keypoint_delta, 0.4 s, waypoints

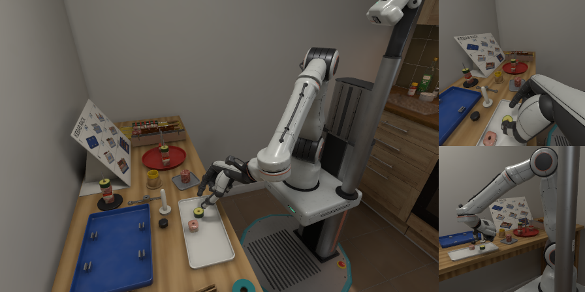R -53 547 626, -58 80 -16, -29 -1 96, 22, tips 21 36 177, 22 97 178, 9 62 105, -14 57 94, -30 56 85. Base. Camera 1481, 0 48 87, 100 0 0

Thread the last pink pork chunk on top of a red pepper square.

R523510450499498493496499501t500500500i500500500m499499499r500500500l500500500 B500500500
